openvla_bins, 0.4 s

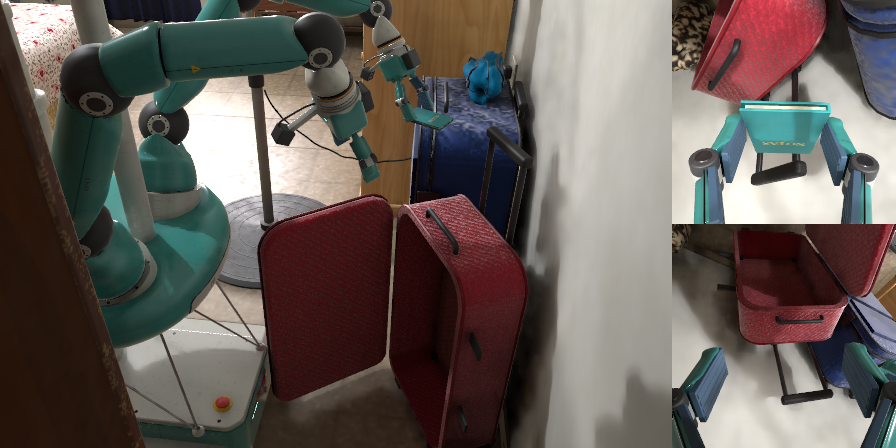R 33 -105 966, 24 56 79, -45 -66 60, 87. L 185 -254 1355, 43 88 23, 62 -47 63, 59. Camera 1420, -1 -81 -58

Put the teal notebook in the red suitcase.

121 125 142 147 107 81 223 92 146 83 128 173 160 121
